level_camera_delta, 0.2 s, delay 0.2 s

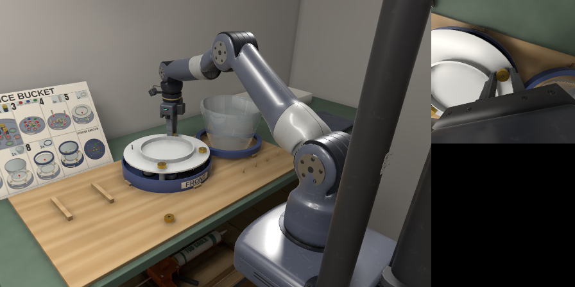R -137 485 1120, 0 100 0, 23 0 97, 31. Base. Camera 583, 2 42 91, 100 -4 0

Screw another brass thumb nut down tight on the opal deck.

R500500499500403500501 B500500500
